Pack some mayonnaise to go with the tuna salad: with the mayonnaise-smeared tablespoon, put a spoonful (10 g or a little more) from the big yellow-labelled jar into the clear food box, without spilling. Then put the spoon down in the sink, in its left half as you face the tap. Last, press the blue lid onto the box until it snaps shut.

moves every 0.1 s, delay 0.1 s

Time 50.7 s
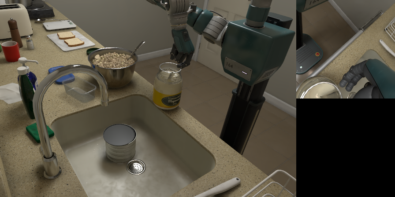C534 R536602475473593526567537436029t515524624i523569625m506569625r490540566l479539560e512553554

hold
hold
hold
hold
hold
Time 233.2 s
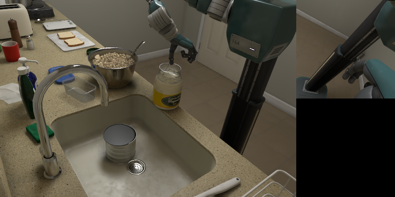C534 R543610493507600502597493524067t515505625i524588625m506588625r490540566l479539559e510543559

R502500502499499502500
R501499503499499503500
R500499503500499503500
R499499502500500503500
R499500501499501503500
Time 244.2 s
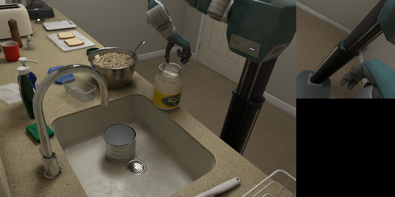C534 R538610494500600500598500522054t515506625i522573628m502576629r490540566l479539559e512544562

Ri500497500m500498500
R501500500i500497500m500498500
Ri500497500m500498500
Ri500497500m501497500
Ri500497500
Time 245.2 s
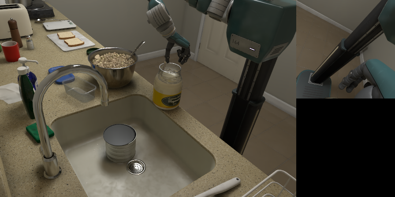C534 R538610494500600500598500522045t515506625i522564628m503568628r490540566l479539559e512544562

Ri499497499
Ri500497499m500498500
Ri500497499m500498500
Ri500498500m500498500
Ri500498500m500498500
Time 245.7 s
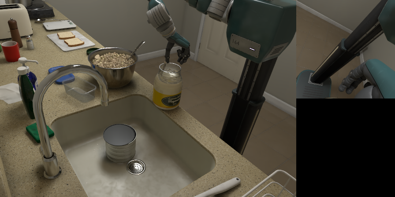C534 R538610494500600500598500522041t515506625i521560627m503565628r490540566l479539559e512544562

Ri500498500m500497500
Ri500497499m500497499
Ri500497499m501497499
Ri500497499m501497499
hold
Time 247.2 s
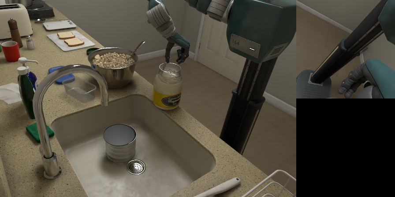C534 R538610494500600500598500522034t515506625i521555626m504555626r490540566l479539559e512544562

hold
hold
hold
hold
hold
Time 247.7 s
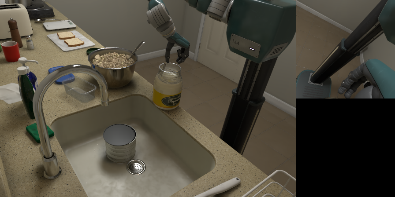C534 R538610494500600500598500522034t515506625i521555626m504555626r490540566l479539559e512544562

hold
hold
hold
hold
hold
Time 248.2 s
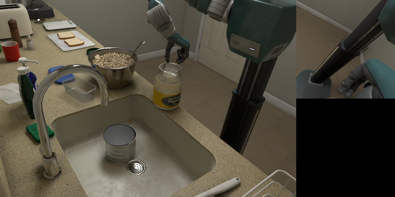C534 R538610494500600500598500522034t515506625i521555626m504555626r490540566l479539559e512544562

hold
hold
hold
hold
hold
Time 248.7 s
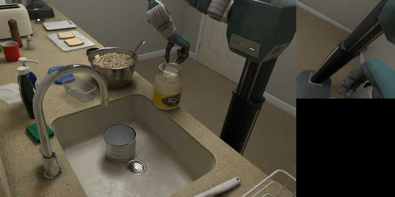C534 R538610494500600500598500522034t515506625i521555626m504555626r490540566l479539559e512544562

hold
hold
hold
hold
hold
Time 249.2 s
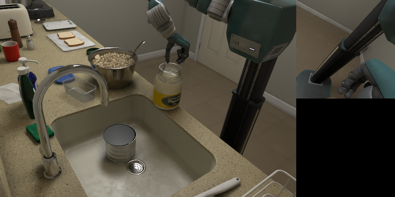C534 R538610494500600500598500522034t515506625i521555626m504555626r490540566l479539559e512544562

hold
hold
hold
hold
hold
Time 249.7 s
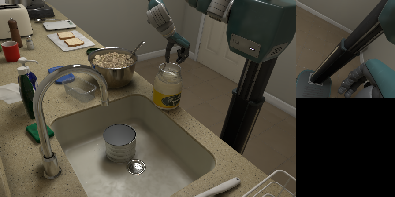C534 R538610494500600500598500522034t515506625i521555626m504555626r490540566l479539559e512544562

hold
R501500499500499500500e501496501
R500500499500498501500
R499499499500498501500
R500499500500498501500
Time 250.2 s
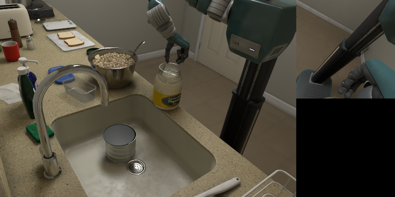C534 R538610494499600500597501524034t515506625i521555626m504555626r490540566l479539559e511542561

R500499500500497502500
R500499500499497503500
R499499500499497503500
R499499500499497504500
R501496500498498510500
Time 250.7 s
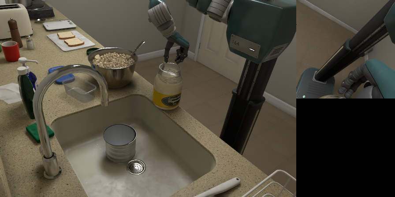C534 R536610494494600498595506529034t515506625i521555626m504555626r490540566l479539559e511542561

R502493499496500516500
R494498497494500518500
R483504495495500517500
R479505494497500511500
R483503494
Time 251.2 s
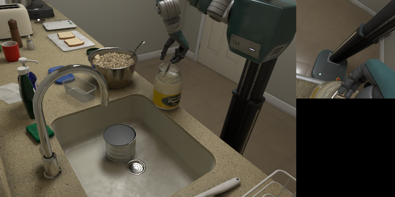C534 R530610492468594490590533528034t515506625i521555626m504555626r490540566l479539559e513541564

R489501495501500495500
R494500497503500489500e497498496
R496500498504500487500
R498500499504500488500
R500500499502500492500
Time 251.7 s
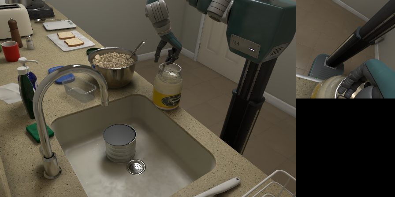C534 R526610491484599495594517529034t515506625i521555626m504555626r490540566l479539559e511541560

hold
hold
hold
hold
hold
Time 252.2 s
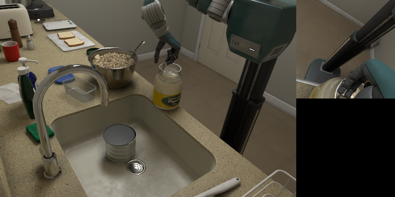C534 R526610490487599495595514529034t515506625i521555626m504555626r490540566l479539559e511541560

hold
hold
hold
hold
Rt501507500
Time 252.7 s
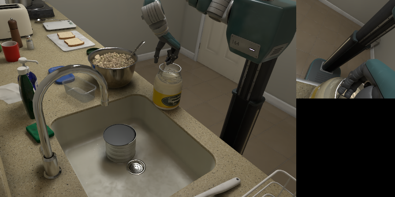C534 R526610490487599495595514529034t515506625i521555626m504555626r490540566l479539559e511541560

hold
Rt500506501
Rt499506500
Rt500506500
Rt500506500
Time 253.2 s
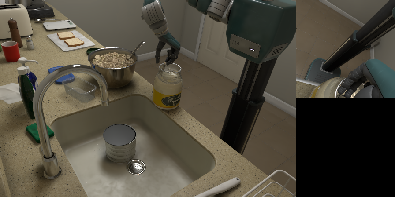C534 R526610490487599495595514529025t515515625i521555626m504555626r490540566l479539559e511541560

Rt501505500
Rt500504500
Rt500504500
Rt500504500
Rt501504500
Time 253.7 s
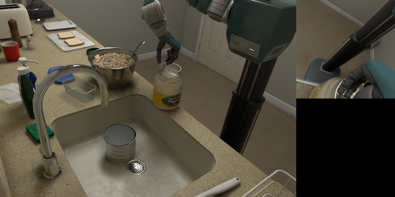C534 R526610490487599495595514529018t516522625i521555626m504555626r490540566l479539559e511541560

Rt501504500
Rt501504500
Rt501504500
Rt500504500
Rt500504500
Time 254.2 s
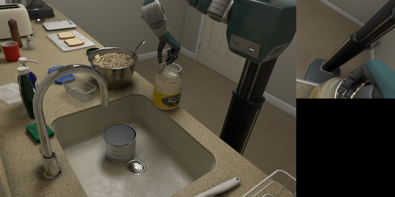C534 R526610490487599495595514529012t517527625i521555626m504555626r490540566l479539559e511541560

Rt500504500
Rt501504500
Rt501505500
Rt501505499
Rt501506499
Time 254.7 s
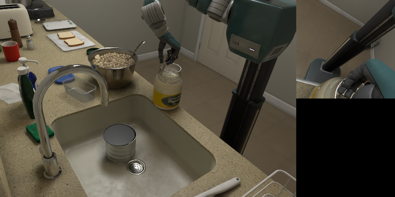C534 R526610490487599495595514529006t518534625i521555626m504555626r490540566l479539559e511541560

Rt501506499
Rt501505499
Rt501505499
Rt500506498i500499500
Rt500507498
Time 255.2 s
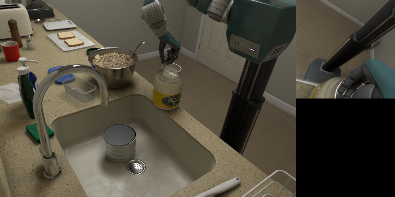C534 R526610490487599495595514529000t519540624i521555626m504555626r490540566l479539559e511541560

hold
Ri499497499
Ri499497499m500499499
hold
hold
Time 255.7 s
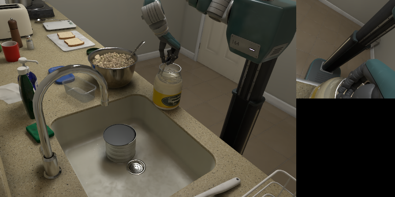C534 R526610490487599495595514529000t519542623i521556626m504555625r490540566l479539559e511541560

hold
hold
hold
hold
hold
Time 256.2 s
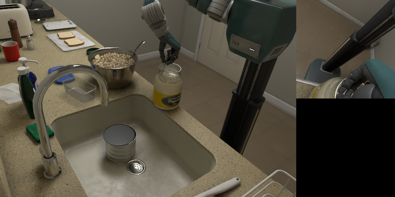C534 R526610490487599495595514529000t519542623i521556626m504555625r490540566l479539559e511541560

hold
hold
hold
hold
hold
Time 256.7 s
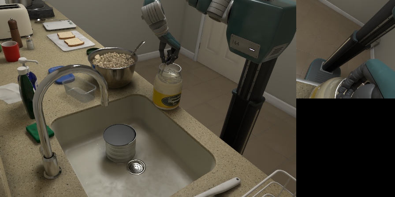C534 R526610490487599495595514529000t519542623i521556626m504555625r490540566l479539559e511541560

hold
hold
hold
hold
hold
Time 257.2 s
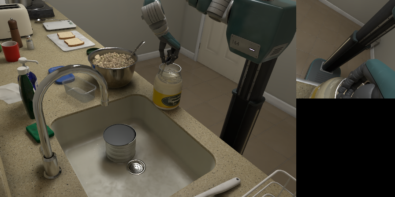C534 R526610490487599495595514529000t519542623i521556626m504555625r490540566l479539559e511541560

hold
hold
hold
hold
hold
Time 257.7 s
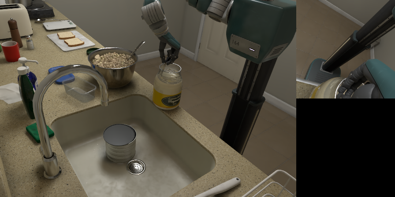C534 R526610490487599495595514529000t519542623i521556626m504555625r490540566l479539559e511541560

hold
hold
hold
hold
hold
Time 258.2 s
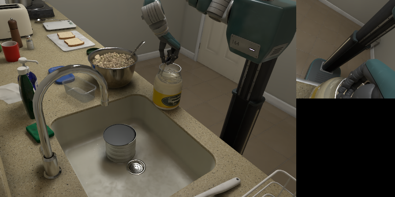C534 R526610490487599495595514529000t519542623i521556626m504555625r490540566l479539559e511541560

hold
hold
hold
hold
hold
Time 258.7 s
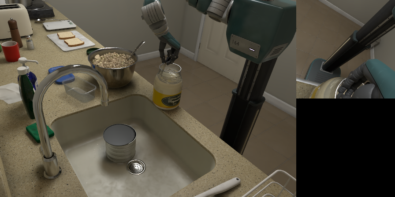C534 R526610490487599495595514529000t519542623i521556626m504555625r490540566l479539559e511541560

hold
hold
hold
hold
hold
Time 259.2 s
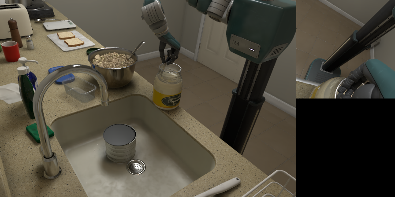C534 R526610490487599495595514529000t519542623i521556626m504555625r490540566l479539559e511541560

hold
hold
hold
hold
hold
